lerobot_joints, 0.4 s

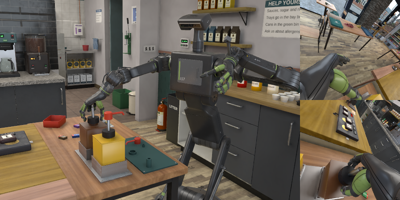R joints 75 21 -69 65 33 -94 81, 657 -201 186, 1 0 -100, 71 -70 1, 63, tips 15 7 124, 24 86 125, 6 86 125, -10 40 63, -22 40 56. L joints 48 84 -21 138 55 -78 141, 457 311 413, 73 -51 -45, -48 -86 21, 96, tips 15 12 123, 21 -106 124, 4 -106 125, -13 -107 122, -28 -104 102. Torso joints 466. Base. Camera 1510 836 613, -76 -61 -24, -63 78 2
{"right_j1.pos": 75.3, "right_j2.pos": 20.7, "right_j3.pos": -68.6, "right_j4.pos": 65.4, "right_j5.pos": 33.3, "right_j6.pos": -93.6, "right_j7.pos": 81.4, "right_grip.pos": 66, "right_thumb_x.pos": 14.9, "right_thumb_y.pos": 7.3, "right_thumb_z.pos": 124.2, "right_index_x.pos": 24.0, "right_index_y.pos": 85.6, "right_index_z.pos": 125.3, "right_middle_x.pos": 6.2, "right_middle_y.pos": 85.7, "right_middle_z.pos": 124.9, "right_ring_x.pos": -10.2, "right_ring_y.pos": 40.0, "right_ring_z.pos": 62.6, "right_little_x.pos": -22.1, "right_little_y.pos": 39.8, "right_little_z.pos": 56.4, "left_j1.pos": 47.7, "left_j2.pos": 83.6, "left_j3.pos": -21.1, "left_j4.pos": 138.2, "left_j5.pos": 55.2, "left_j6.pos": -77.6, "left_j7.pos": 140.7, "left_grip.pos": 100, "left_thumb_x.pos": 15.0, "left_thumb_y.pos": 12.0, "left_thumb_z.pos": 123.1, "left_index_x.pos": 21.1, "left_index_y.pos": -105.7, "left_index_z.pos": 124.2, "left_middle_x.pos": 4.0, "left_middle_y.pos": -106.2, "left_middle_z.pos": 125.3, "left_ring_x.pos": -12.6, "left_ring_y.pos": -106.9, "left_ring_z.pos": 121.5, "left_little_x.pos": -28.2, "left_little_y.pos": -104.4, "left_little_z.pos": 102.2, "t1.pos": 465.5, "forward.pos": 0.0, "left.pos": 0.0, "turn_left.pos": 0.0}

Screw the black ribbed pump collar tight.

{"right_j1.pos": 73.1, "right_j2.pos": 33.6, "right_j3.pos": -66.5, "right_j4.pos": 74.3, "right_j5.pos": 51.4, "right_j6.pos": -67.9, "right_j7.pos": 36.0, "right_grip.pos": 65, "right_thumb_x.pos": 14.9, "right_thumb_y.pos": 8.0, "right_thumb_z.pos": 124.3, "right_index_x.pos": 24.0, "right_index_y.pos": 85.3, "right_index_z.pos": 125.3, "right_middle_x.pos": 6.3, "right_middle_y.pos": 85.4, "right_middle_z.pos": 124.9, "right_ring_x.pos": -10.2, "right_ring_y.pos": 40.2, "right_ring_z.pos": 65.7, "right_little_x.pos": -21.6, "right_little_y.pos": 39.8, "right_little_z.pos": 58.3, "left_j1.pos": 47.7, "left_j2.pos": 83.6, "left_j3.pos": -21.1, "left_j4.pos": 138.0, "left_j5.pos": 55.3, "left_j6.pos": -77.6, "left_j7.pos": 140.6, "left_grip.pos": 100, "left_thumb_x.pos": 15.0, "left_thumb_y.pos": 11.9, "left_thumb_z.pos": 123.1, "left_index_x.pos": 21.1, "left_index_y.pos": -105.6, "left_index_z.pos": 124.2, "left_middle_x.pos": 4.0, "left_middle_y.pos": -106.2, "left_middle_z.pos": 125.3, "left_ring_x.pos": -12.6, "left_ring_y.pos": -106.9, "left_ring_z.pos": 121.5, "left_little_x.pos": -28.2, "left_little_y.pos": -104.4, "left_little_z.pos": 102.2, "t1.pos": 465.0, "forward.pos": -0.1, "left.pos": -0.1, "turn_left.pos": 0.0}
